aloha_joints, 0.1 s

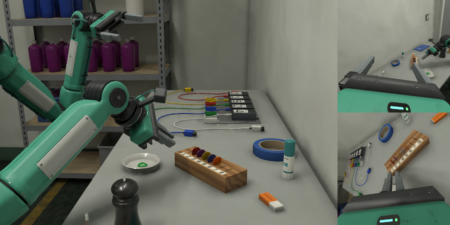R joints 48 19 -44 101 -137 70 50, 683 5 101, 54 55 -64, 23 -83 -51, 10. L joints 24 33 30 132 -107 80 -32, 521 364 344, 86 -51 -9, -49 -75 -44, 110. Torso joints 548. Camera 781 -824 413, -11 95 -28, 99 11 -3
[0.424, 0.568, 0.518, 2.304, -1.863, 1.395, -0.554, 1.00, 0.836, 0.331, -0.765, 1.764, -2.389, 1.223, 0.870, 0.09, 0.548]

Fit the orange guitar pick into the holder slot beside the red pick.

[0.424, 0.568, 0.518, 2.304, -1.862, 1.395, -0.554, 1.00, 0.890, 0.349, -0.801, 1.704, -2.359, 1.179, 0.704, 0.09, 0.548]
